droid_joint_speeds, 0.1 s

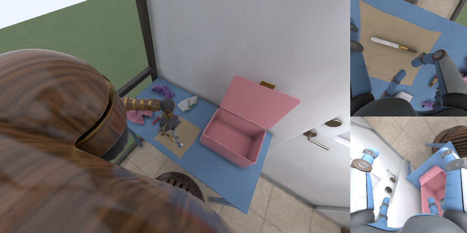R joints 78 98 -80 100 100 -98 -67, 604 -543 1289, 0 0 -100, 0 100 0, 195, tips 0 -110 179, 109 0 179, 0 109 179, -109 0 179. L joints 87 62 -125 132 47 -86 28, 396 302 867, 0 0 -100, -89 46 0, 28, tips 0 23 163, 146 0 157, 0 -24 163, -146 0 157. Torso joints 460. Base. Head 35 58. Camera 91 38 1686, 43 31 -85, 57 -82 0

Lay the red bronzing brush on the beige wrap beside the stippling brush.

[0.00, 0.00, 0.00, 0.00, 0.00, 0.00, 0.00, 0.00, 0.000, 0.000, 0.000, 0.000, 0.000, 0.000, 0.000, 0.000, 0.000, 0.000, 0.000, 0.000, -0.04, 0.29, 0.04, -0.05, 0.21, 0.24, -0.71, 0.86, 0.000, 0.000, 0.000, 0.000, 0.000, 0.000, 0.000, 0.000, 0.000, 0.000, 0.000, 0.000, 0.000, 0.000, 0.000, 0.00, 0.00, 0.00]
